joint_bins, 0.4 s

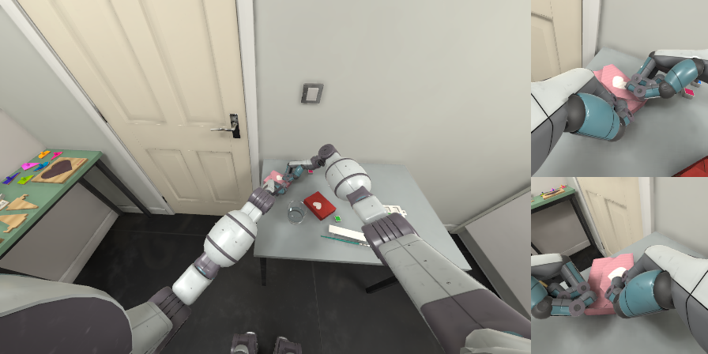R joints 52 15 -36 50 82 -78 -25, 718 -41 814, -57 36 -74, 65 75 -13, 0, tips 47 80 126, 30 55 79, 8 50 80. L joints 18 12 -30 101 -1 -57 85, 655 -22 811, 27 -62 -74, -84 -52 14, 0, tips 46 -80 126, 30 -56 78, 8 -50 80. Torso joints 561. Base. Camera 115 9 1539, 66 8 -75, 12 -99 0

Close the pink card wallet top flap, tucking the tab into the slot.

129 127 128 125 128 128 126 0 128 128 128 128 128 128 128 128 128 128 128 128 128 128 128 128 0 128 128 128 128 128 128 128 128 128 128 128 128 128
